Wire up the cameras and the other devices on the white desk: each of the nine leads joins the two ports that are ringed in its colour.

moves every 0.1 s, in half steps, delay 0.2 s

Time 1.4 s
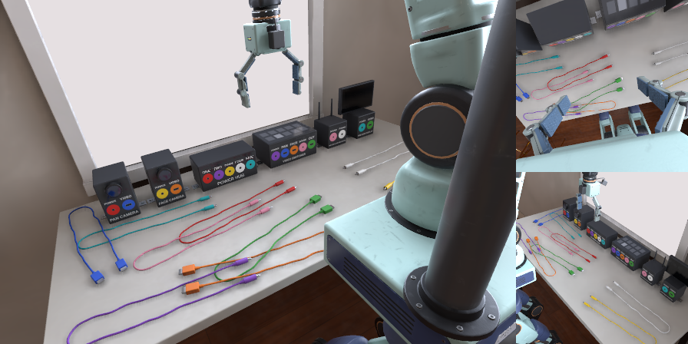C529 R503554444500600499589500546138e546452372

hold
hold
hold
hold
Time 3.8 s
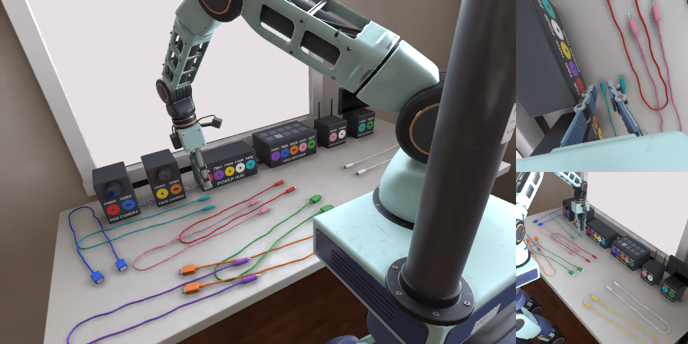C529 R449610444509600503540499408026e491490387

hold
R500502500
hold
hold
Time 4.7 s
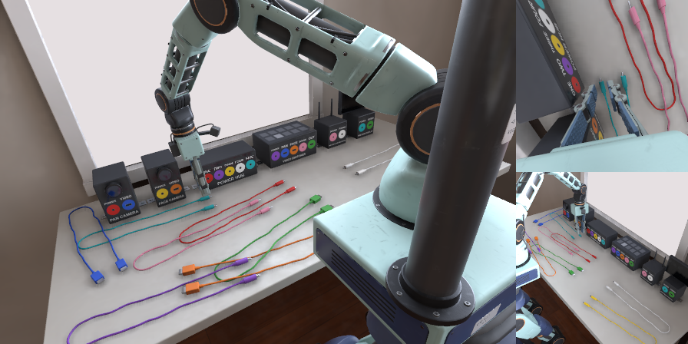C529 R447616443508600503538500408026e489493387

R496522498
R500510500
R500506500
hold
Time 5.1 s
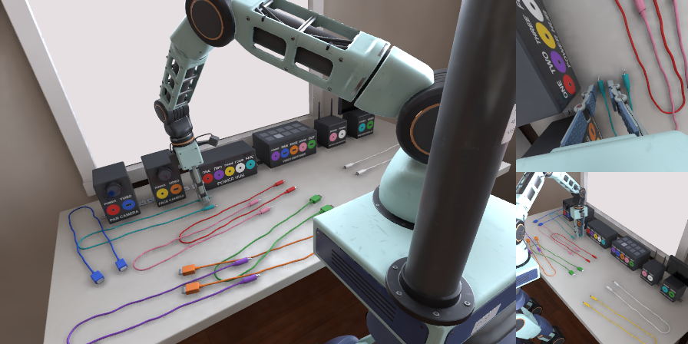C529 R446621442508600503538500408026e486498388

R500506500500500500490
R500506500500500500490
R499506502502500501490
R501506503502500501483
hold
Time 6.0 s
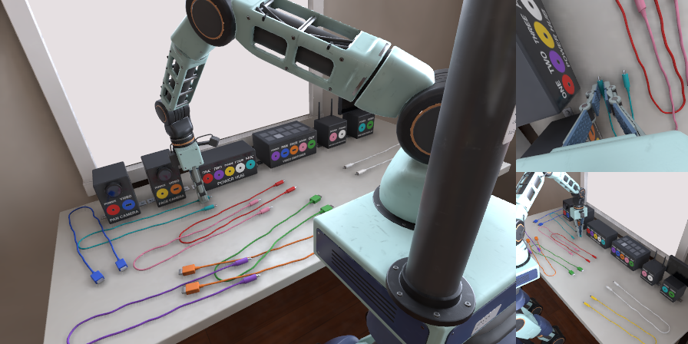C529 R446622442508600503538500408011e487498388

hold
R501488503
R504470502500498500500
R515438500500486500500
R532420501500472500500
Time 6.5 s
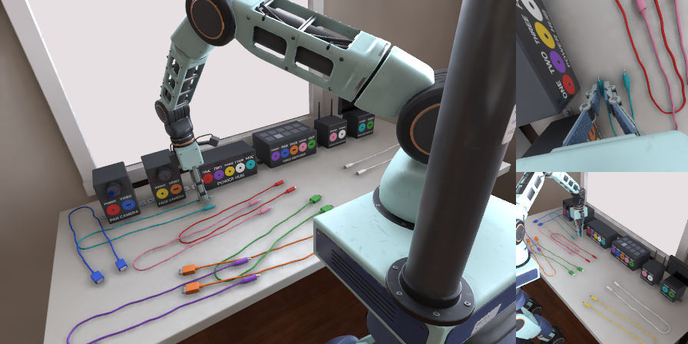C529 R446621442508600504538500408010e487497388

R553422503498454499500
R569438506499438497500
R570462515499430497500
R568482525499430497500
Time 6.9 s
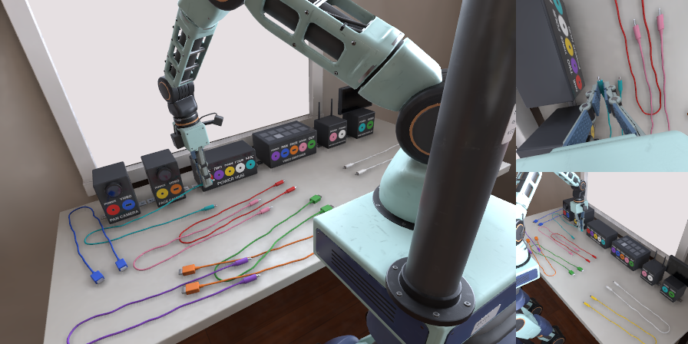C529 R453606443506600505557501418010e495484386

R565496532499430497500
R562500533498430499500
R560500532498430499500
R563500531500430500500
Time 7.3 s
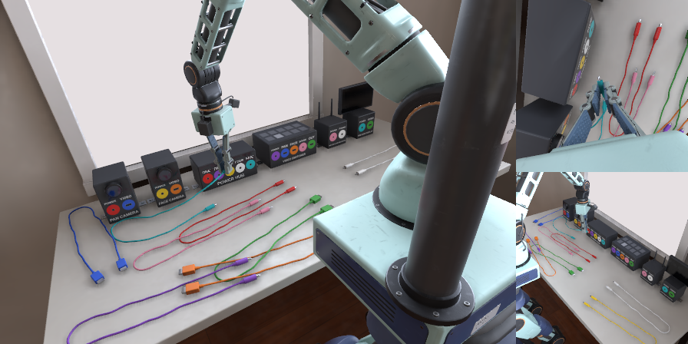C529 R468601447503600508591500459010e508474390

R565500532500428500500
R563504531500430500500
R550520530500442500500
R536538528501454498500
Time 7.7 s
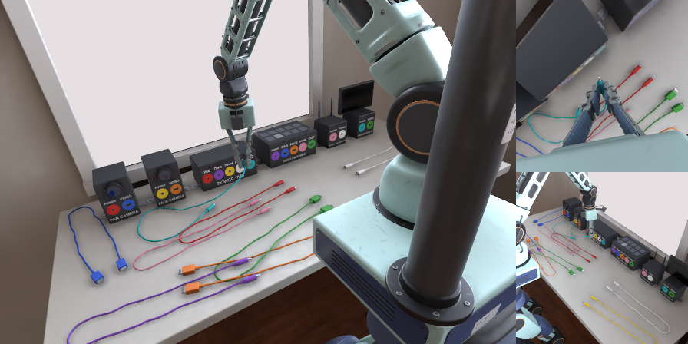C529 R482601454499600508599500511010e521470398

R515548526501472498500
R497548523
R491534520
R491512516
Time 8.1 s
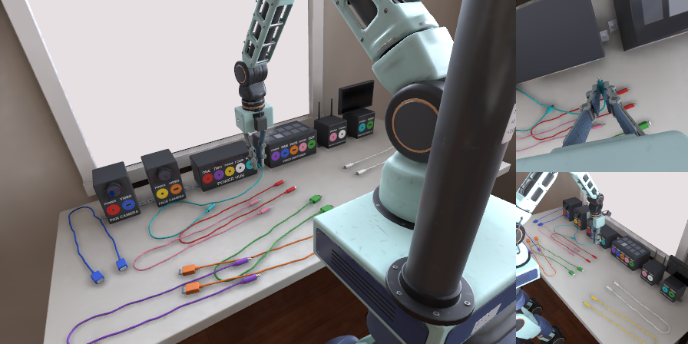C529 R490608460496600507590500544010e527473406

R494500508
R498500504
hold
hold
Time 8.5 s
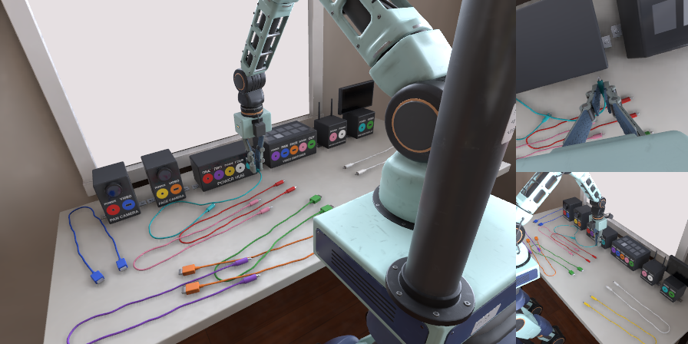C529 R488612464496600508589500545010e525478410

hold
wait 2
R495498507498500499500
R492498514
R492500514498500499500
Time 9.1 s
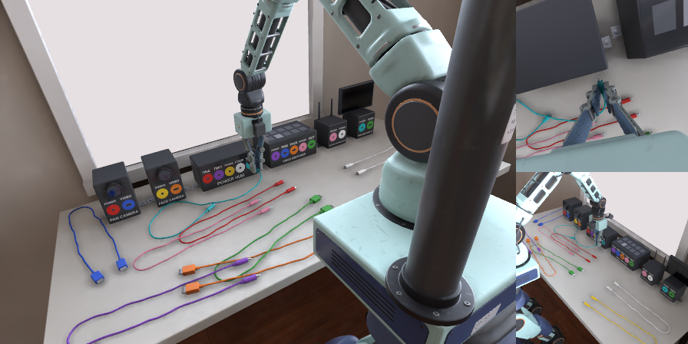C529 R488612464496600508589500545010e525478410

R495500511
R495498511
R493498510502500501500
R494498515504500502500
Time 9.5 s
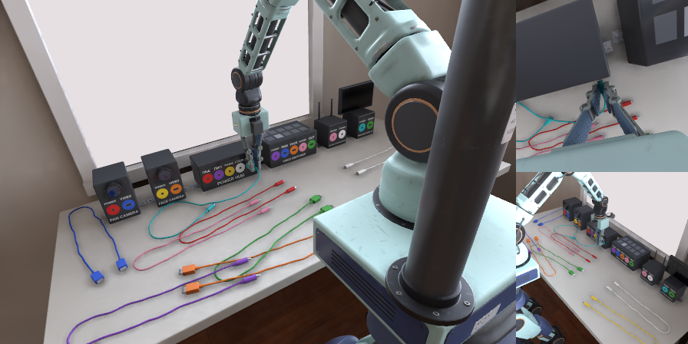C529 R487612467497600506589500545010e524480411

R492496518
R490496524
R488496528506500502500
R488496528
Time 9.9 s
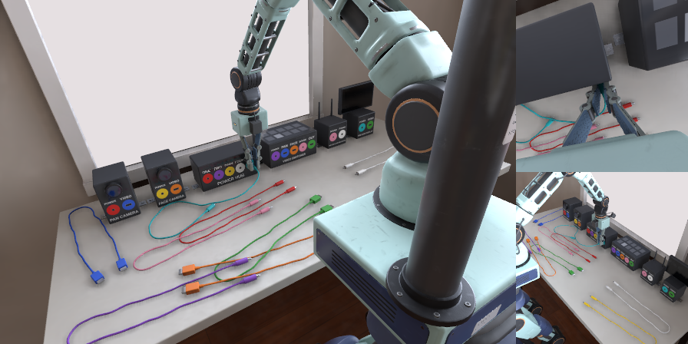C529 R486612468497600506589500545010e524481412

hold
R494496513504500502500
R498498506502500501500
R502498501
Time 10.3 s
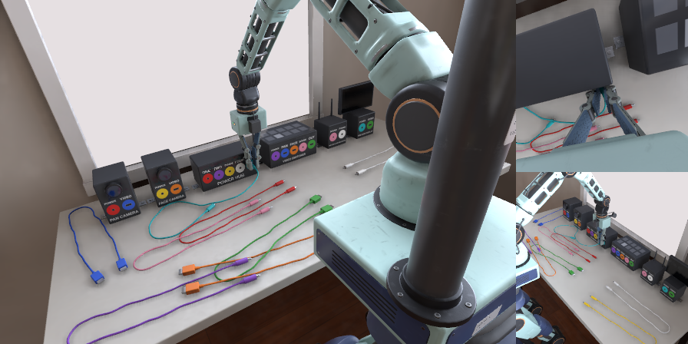C529 R485612469497600506589500545010e524482413

R503500497
hold
hold
R503498499498502499510
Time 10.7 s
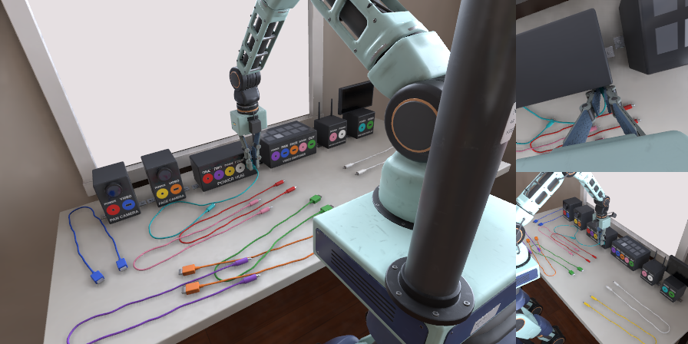C529 R485612469496600507589500545010e524481412

R503498497498502499509
R501500498500500500500
hold
R500498500
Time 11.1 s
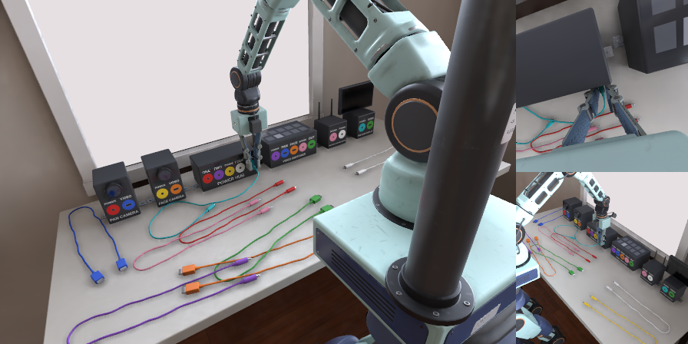C529 R486612469497600506590500544021e524481412

R503488493
R509476484500502500506
R519462471502512501500
R526454463504524502500
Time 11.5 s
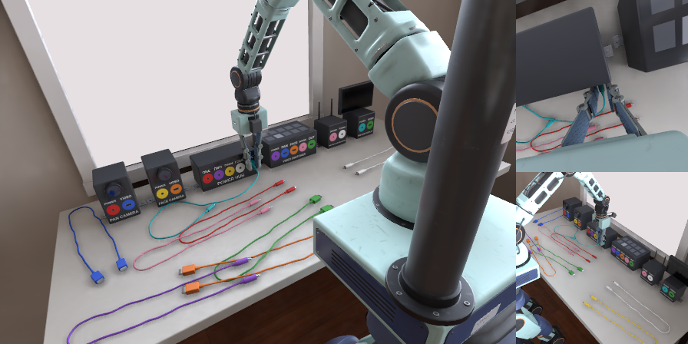C529 R486611468497600506589500545019e525480412

R529468467506544502500
R531492478506560501500
R527502488506564501500
R526500489509566499500
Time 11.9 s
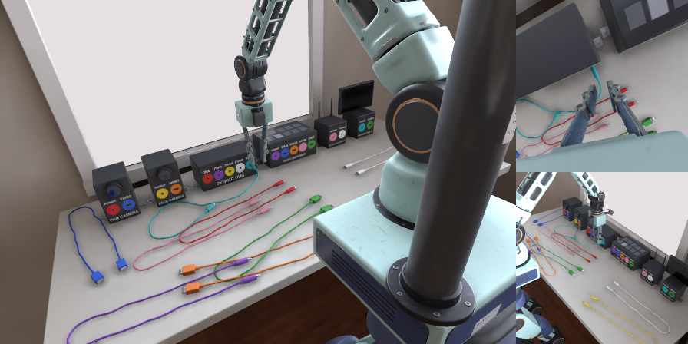C529 R491603461497599510596500526025e526471403

R526500489509566499500
R524500491508566497500
R525504493506566496500
R525508491507566494500
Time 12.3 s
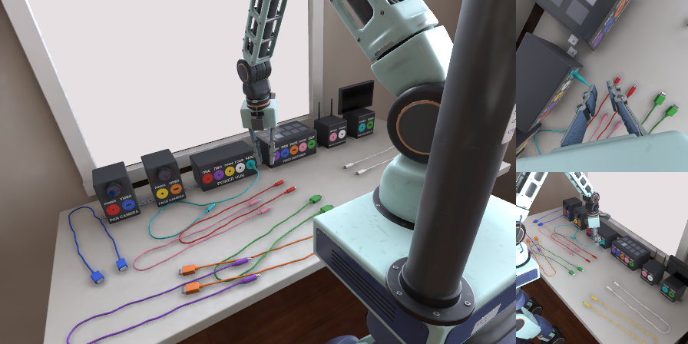C529 R497603459503599516597501477025e520468395

R524514491507560494500
R521520492507552494500
R518526494504540495500
R511528494503530497500
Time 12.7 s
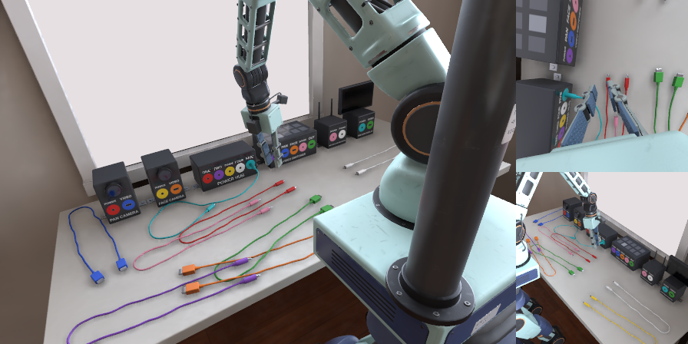C529 R502605457515597517575500434025e510471389

R506524496501516498500
R502518496
R502510501500500500500
R500506500
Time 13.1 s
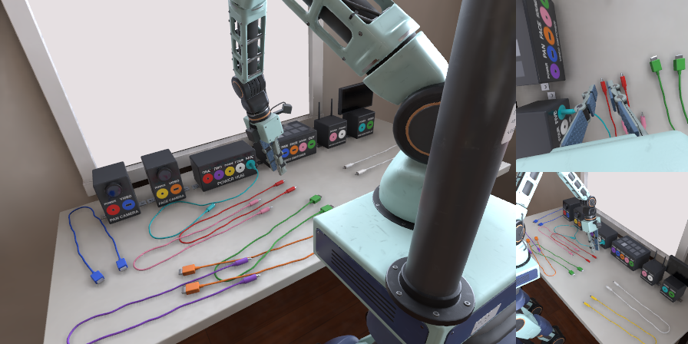C529 R505610455521597515558500418025e504476389

hold
R500500500
hold
hold
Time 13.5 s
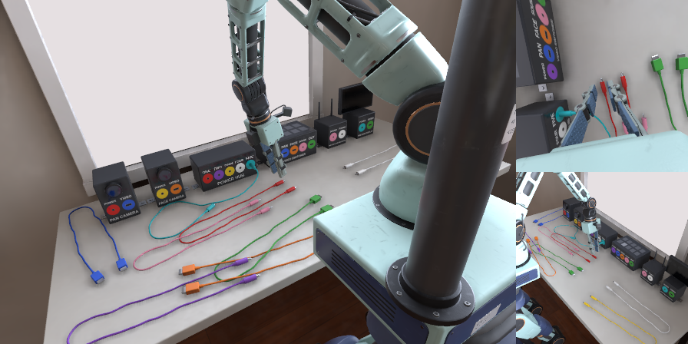C529 R505612455521597515558500418025e503477390

R496512498
R493524495498502499500
R493536495
R494538498
R496530498500500500500
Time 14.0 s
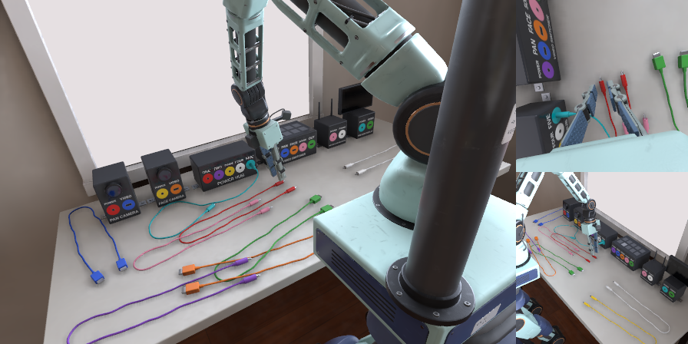C529 R504615455522597514557499418025e502479391

R498520499
R500510500
R500506500
R500504500498500499475
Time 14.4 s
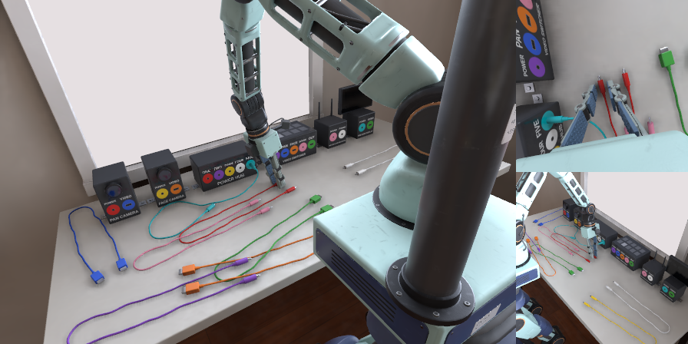C529 R504621455522597514557499418025e499484393

hold
hold
hold
R501502498500500500500
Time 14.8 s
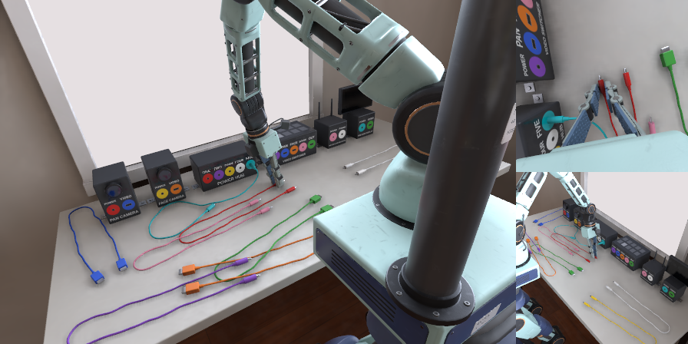C529 R503621455522597513557498418011e499484393

hold
hold
hold
R501486498
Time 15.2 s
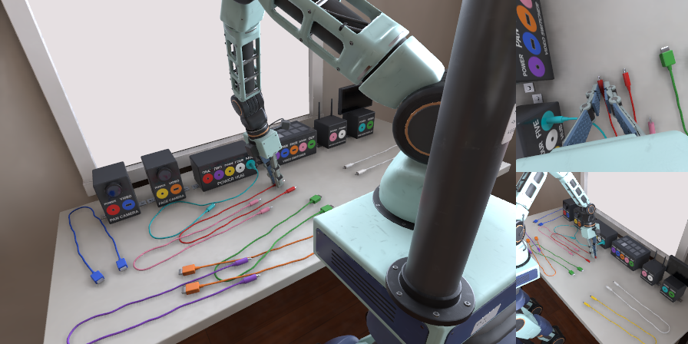C529 R504621455522597513557499418010e499484393

R501466498
R494434493500496500500
R486410481500490500500
R470406459500480500500
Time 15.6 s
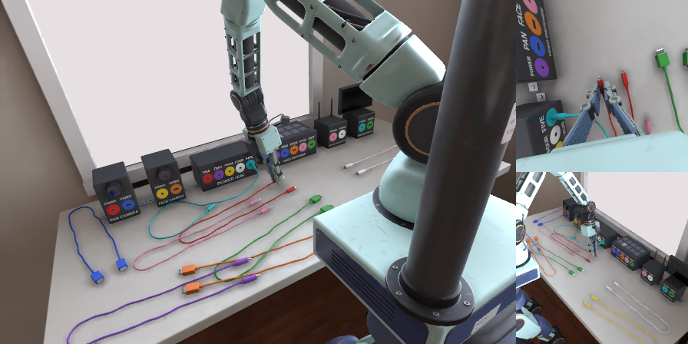C529 R504616454522597513557498418010e500482392

R452410438501470498500
R443422425501464498500
R438434421498462499500
R430450431498464499500
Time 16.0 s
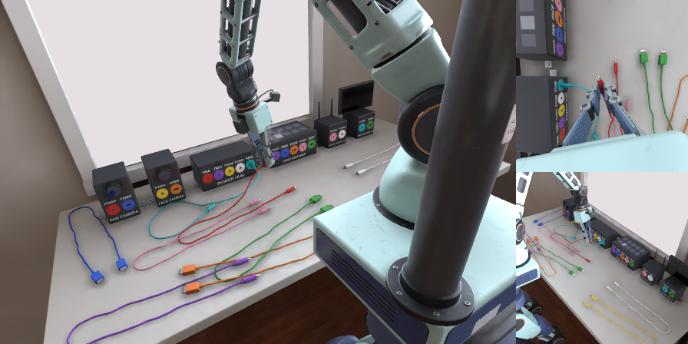C529 R495596444518597518571500430010e507468377

R418466443498468499500
R407482454498470499500
R401490458500470500500
R397492456499470502500
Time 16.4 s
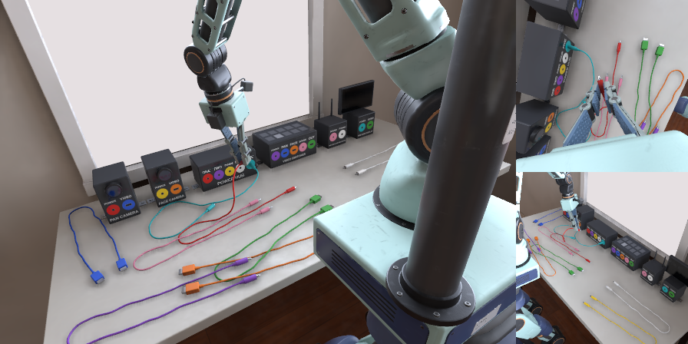C529 R479586430514597522587499451010e513460365

R399494457499470502500
R399494457499470502500
R397494456499470502500
R399492457499470502500
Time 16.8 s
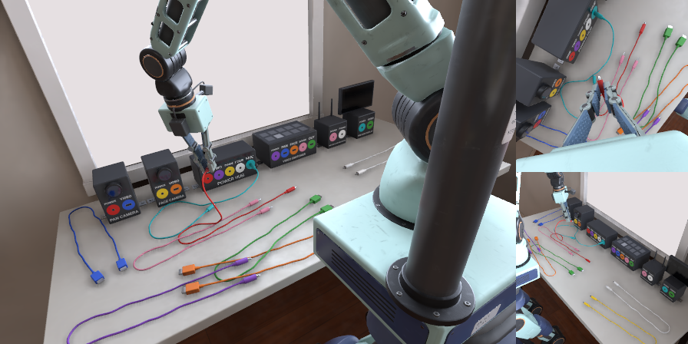C529 R457584420508597524596498472010e507463361

R398494459499470502500
R397500460499468502500
R397508467501466503500
R392522478501464503500
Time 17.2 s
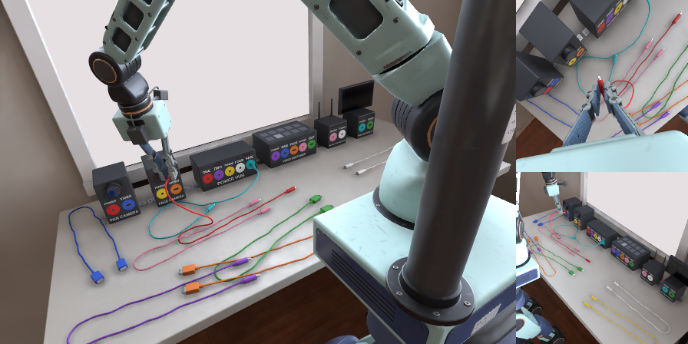C529 R434583411503597524600499495010e500469359

R389538490499462502500
R392554504499460502500
R397566512499460502500
R413576520498466504500
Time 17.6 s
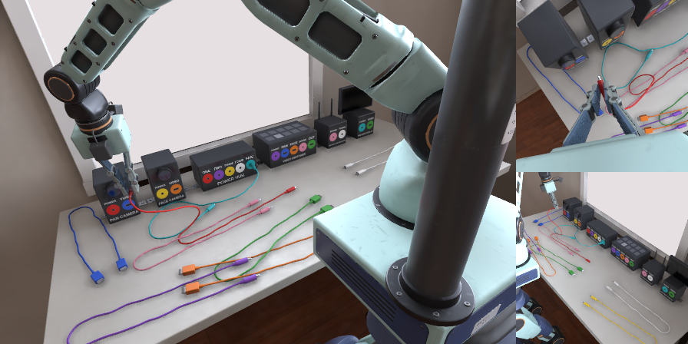C529 R410589407496597524597499523010e489481362

R433578524500476504500
R461568525500488504500
R481554524501496503500
R491534522
